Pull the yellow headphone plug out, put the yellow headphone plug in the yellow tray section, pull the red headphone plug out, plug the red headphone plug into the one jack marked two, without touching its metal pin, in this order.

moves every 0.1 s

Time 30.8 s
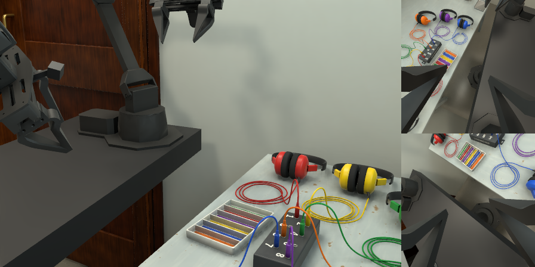C518 R452553387534584542548522415066 L488529467485580442404501527066

R502491501502500498500 L500495499498500499460
L506499495498501500460
L515505489498501501460
R502491501 L529513481497503501480
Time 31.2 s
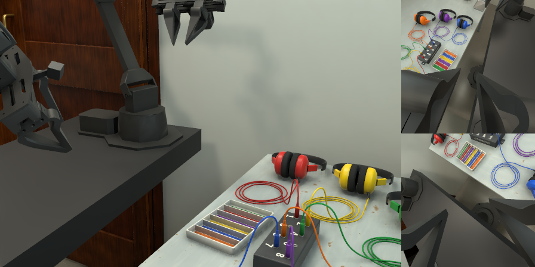C518 R452553387534584542548523415066 L490531465483580442404500529016

L541519473495504501500
L550523467494505501500
L554526465493506502500
L555529464493507504500
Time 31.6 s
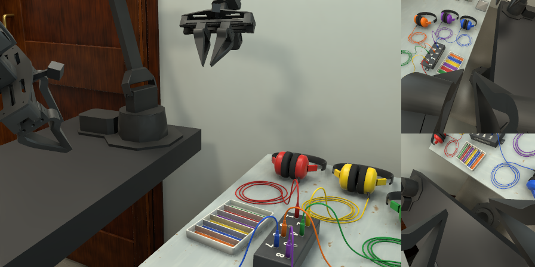C518 R452553387534584542548523415066 L502539457477577441406499535016

L555531464493508505500
L555532464493509505500
L555532463493509505500
L555532463493509505500
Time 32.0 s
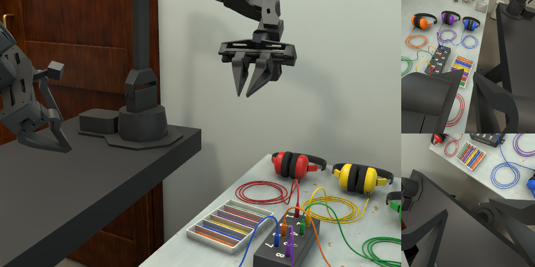C518 R452553387534584542548523415066 L518551446466572440411495544016

L555532463493508505500
L555533464493508504500
L556534464493508503500
L554535464493508503500
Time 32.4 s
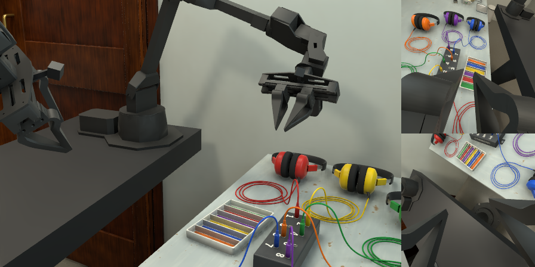C518 R452553387534584542548523415066 L537566434455566440416492554016

L551535464494507503500
L543534467495506502500
L532531469496505501500
L519527473
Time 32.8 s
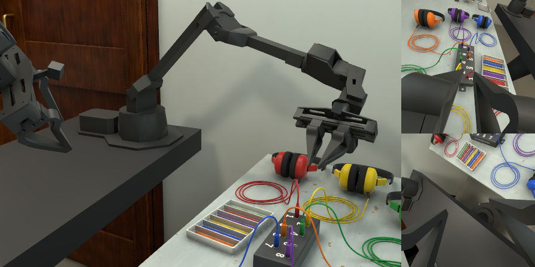C518 R452553387534584542548523415066 L548578425449562441420490559016

L506525477497502500500
L498517481
hold
L499496491
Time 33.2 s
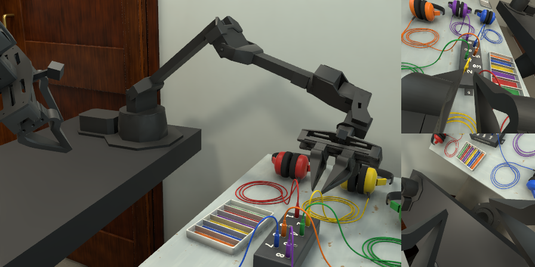C518 R452553387534584542548523415066 L549588420447561442421488560016

L501491494
hold
hold
L498497491
L493510485497501497500
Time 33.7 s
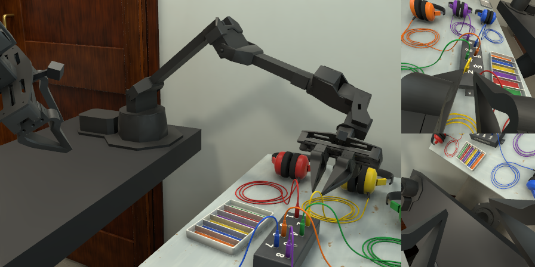C518 R452553387534584542548523415066 L549589420447561441421490560016

L487517480
L482519477498502498500
L483513478
L486507482
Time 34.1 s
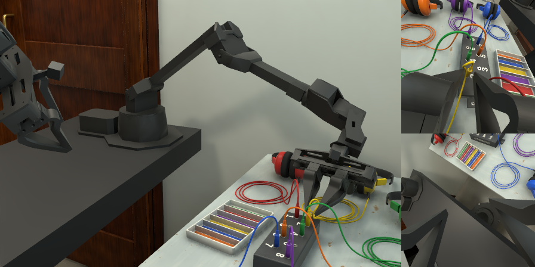C518 R452553387534584542548523415066 L545596414448562442421491561016

L492501487
L496497492
hold
hold
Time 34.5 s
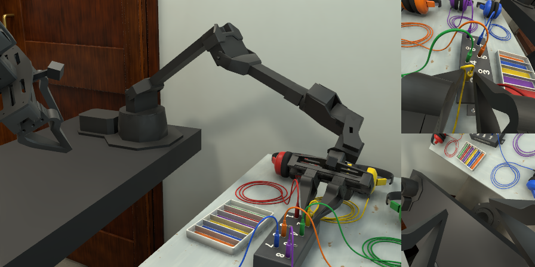C518 R452553387534584542548523415066 L544598413448562442421491561016

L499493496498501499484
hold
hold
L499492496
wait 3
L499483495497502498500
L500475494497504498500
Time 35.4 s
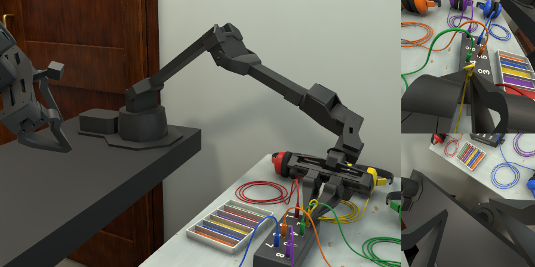C518 R452553387534584542548523415066 L544598413447562442421491561007

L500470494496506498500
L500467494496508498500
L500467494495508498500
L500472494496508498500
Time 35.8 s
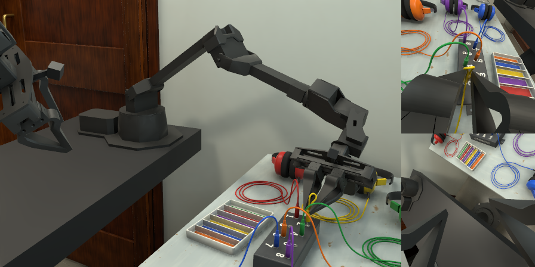C518 R452553387534584542548523415066 L544594413445562444425492565008

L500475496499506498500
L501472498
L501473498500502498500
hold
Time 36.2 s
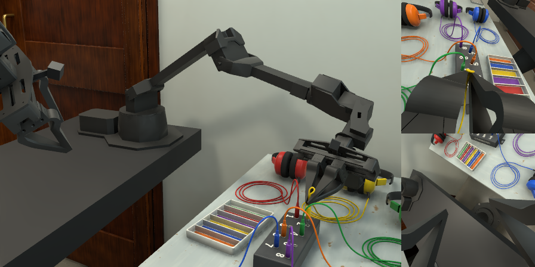C518 R452553387534584542548523415066 L544589413441562448429491570003

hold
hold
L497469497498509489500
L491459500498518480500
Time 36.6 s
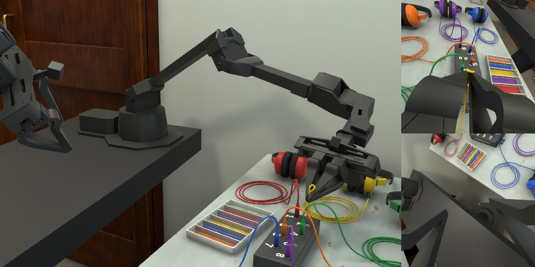C518 R452553387534584542548523415066 L544589413441563449430491571003

L477459504498528469500
L463463506498535461500
L455473509499539457500
L452485512501541456500
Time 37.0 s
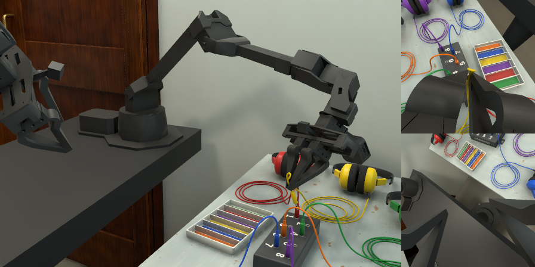C518 R452553387534584542548523415066 L536583416452582468458510590002

L455489513501542455500
L459491513501542455500
L461492512500541455500
L462495510500540456500
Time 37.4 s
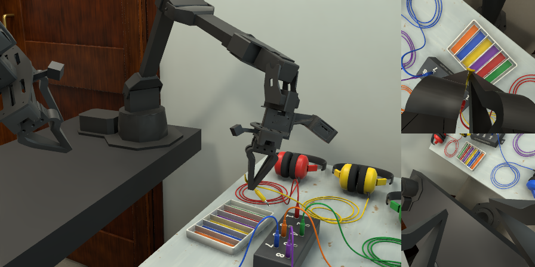C518 R452553387534584542548523415066 L521586422483598488509514599002

L465498507499537459500
L470503505499533464500
L480511503499526473500
L490516501499518481500
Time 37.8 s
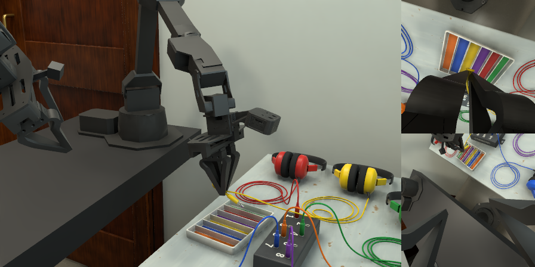C518 R452553387534584542548523415066 L510591425517598490548501588002

L498511499498510488500
L502502498498505493500
hold
hold
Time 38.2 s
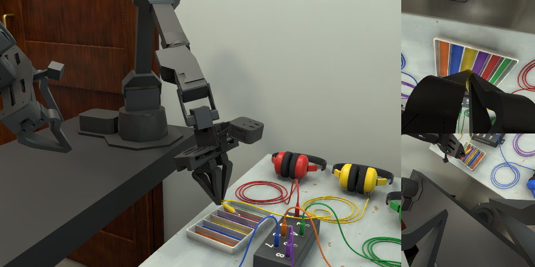C518 R452553387534584542548523415066 L510595425526596488555496583002

L503503492497499499500
L505510488497497499500
L505516490
L504514493498498499500
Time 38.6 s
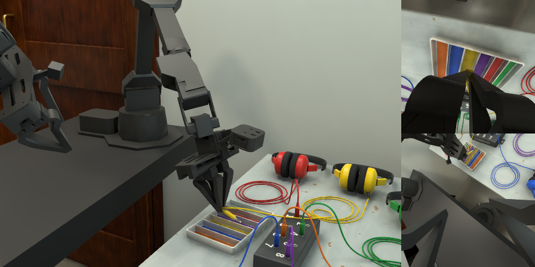C518 R452553387534584542548523415066 L511599424526596488553496585002

L503509495498499499500
L502505497
L502502498
hold
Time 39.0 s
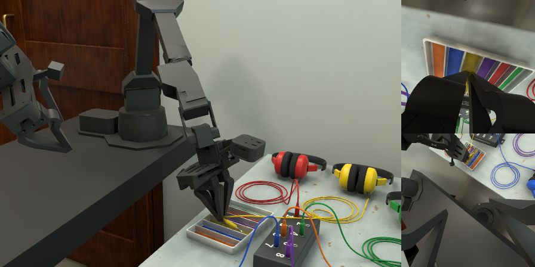C518 R452553387534584542548523415066 L511603424526596488553496585002

hold
hold
L501496498499499499510
hold
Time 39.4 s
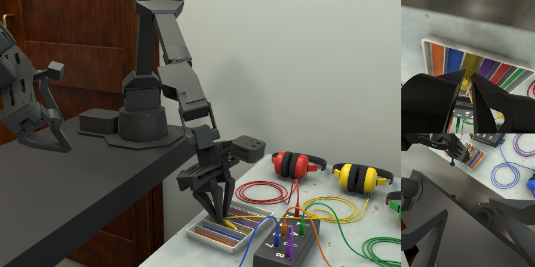C518 R452553387534584542548523415066 L511603424526596488553496585011

L501496498
hold
hold
hold
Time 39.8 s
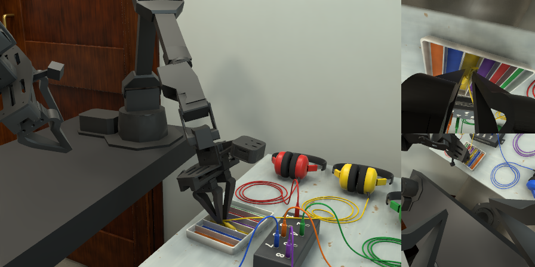C518 R452553387534584542548523415066 L511603424527596488552496585012

hold
hold
hold
hold
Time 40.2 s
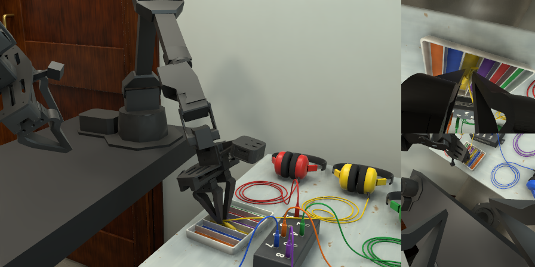C518 R452553387534584542548523415066 L511603424527596488552496585012

hold
hold
hold
hold
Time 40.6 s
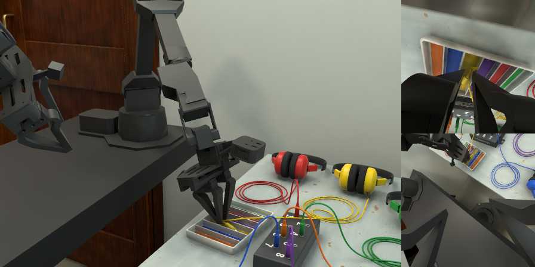C518 R452553387534584542548523415066 L511603424527596488552496585012

hold
hold
hold
hold
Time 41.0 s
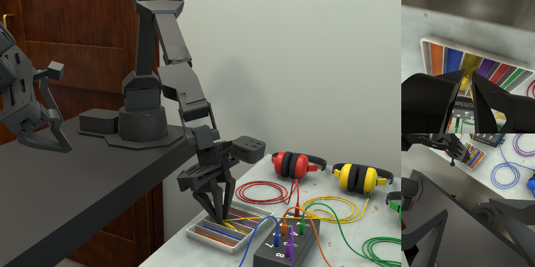C518 R452553387534584542548523415066 L511603424527596488552496585012

hold
hold
hold
hold
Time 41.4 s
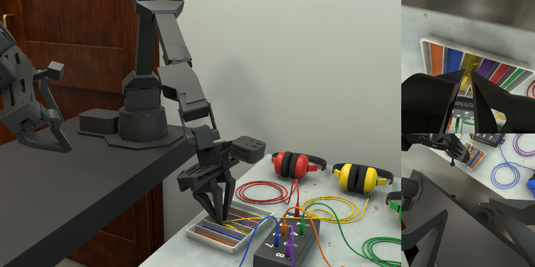C518 R452553387534584542548523415066 L511603424527596488552496585012

hold
hold
hold
hold
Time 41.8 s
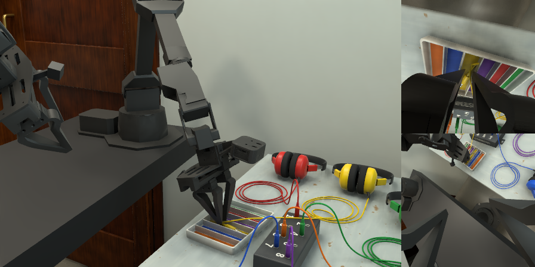C518 R452553387534584542548523415066 L511603424527596488552496585012

hold
hold
hold
hold
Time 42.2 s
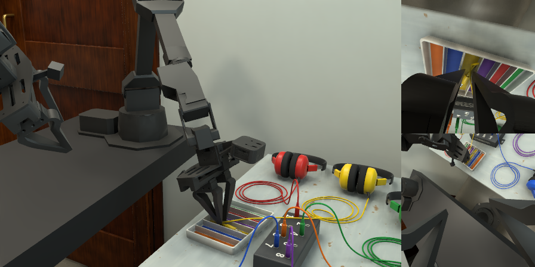C518 R452553387534584542548523415066 L511603424527596488552496585012

hold
hold
hold
hold
